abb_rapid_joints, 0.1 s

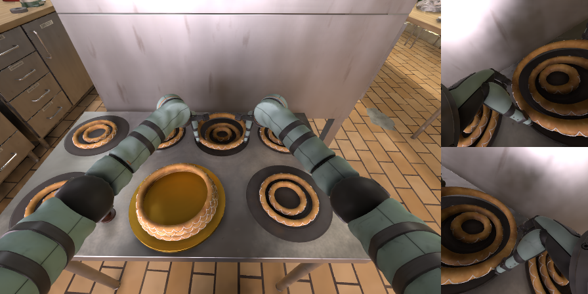R joints 73 20 -30 50 50 -69 62, 747 -93 35, 4 25 -97, 99 -13 1, 54, tips 11 -6 104, 12 85 105, 5 37 62. L joints 74 19 -31 49 49 -69 63, 746 83 35, 4 -25 -97, -99 -12 -1, 50, tips 10 3 105, 11 -83 105, 5 -36 61. Torso joints 163. Base. Head 0 33. Camera 206 0 516, 69 0 -72, 0 -100 0
T_ROB_R: MoveAbsJ [73.5,19.9,-30.1,49.7,49.8,-68.9,62.0], vmax, fine, tool0;
T_ROB_R: g_MoveTo 54.2;
T_ROB_R: Set_thumb [10.5,-5.7,104.5];
T_ROB_R: Set_index [11.7,85.2,104.7];
T_ROB_R: Set_middle [5.3,36.9,62.4];
T_ROB_L: MoveAbsJ [74.0,19.0,-30.7,49.0,49.3,-68.6,62.6], vmax, fine, tool0;
T_ROB_L: g_MoveTo 50.1;
T_ROB_L: Set_thumb [9.6,2.9,105.0];
T_ROB_L: Set_index [11.1,-83.3,105.2];
T_ROB_L: Set_middle [5.4,-36.3,60.9];
Set_torso [163.0];
Set_base [0.0,0.0,0.0];
Set_head [0.0,32.9];

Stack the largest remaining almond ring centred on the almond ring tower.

T_ROB_R: MoveAbsJ [74.5,20.8,-28.8,52.8,51.4,-73.6,63.9], vmax, fine, tool0;
T_ROB_R: g_MoveTo 52.8;
T_ROB_R: Set_thumb [15.9,-4.7,105.3];
T_ROB_R: Set_index [14.1,83.9,104.9];
T_ROB_R: Set_middle [5.3,37.0,62.4];
T_ROB_L: MoveAbsJ [75.2,19.8,-29.4,51.5,51.0,-72.9,64.1], vmax, fine, tool0;
T_ROB_L: g_MoveTo 33.6;
T_ROB_L: Set_thumb [13.0,-3.8,106.6];
T_ROB_L: Set_index [13.2,-76.1,107.1];
T_ROB_L: Set_middle [5.4,-36.3,57.9];
Set_base [-0.1,0.0,0.0];
